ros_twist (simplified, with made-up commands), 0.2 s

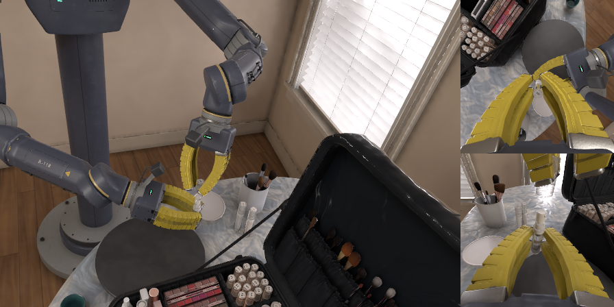R 738 82 851, 53 81 -24, 83 -55 0, 14. L 744 64 954, 23 -28 -93, -77 -64 0, 12. Camera 1238 -258 1505, -63 50 -60, 52 84 16

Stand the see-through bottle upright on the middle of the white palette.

right_twist: {linear: {x: 0.000, y: 0.000, z: 0.000}, angular: {x: 0.00, y: 0.00, z: 0.00}}
right_gripper: {position: 0.000}
left_twist: {linear: {x: 0.017, y: -0.022, z: -0.014}, angular: {x: 0.00, y: 0.00, z: -0.04}}
left_gripper: {position: 0.000}
